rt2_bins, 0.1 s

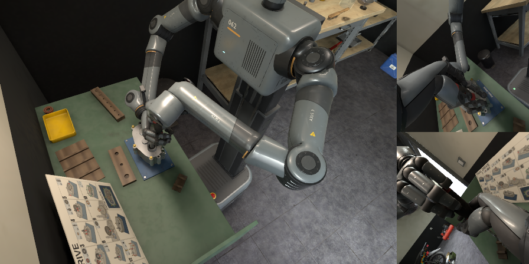R 421 -6 1085, -49 87 1, 87 49 -1, 4, tips 17 36 124, 24 57 125, 6 57 125, -14 57 121. L 432 -31 1137, 0 0 -100, 29 96 0, 21, tips 20 -30 123, 25 -65 124, 6 -70 125, -13 -41 61. Base. Camera 698 392 1807, -42 -39 -82, -77 62 10

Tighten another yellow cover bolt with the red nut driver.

0 128 128 128 128 128 128 247 128 128 128 128 128 128 128 128 128 128 128 128 128 128 128 128 127 158 145 128 130 128 128 128 128 128 127 127 128 128 131 128 128 128
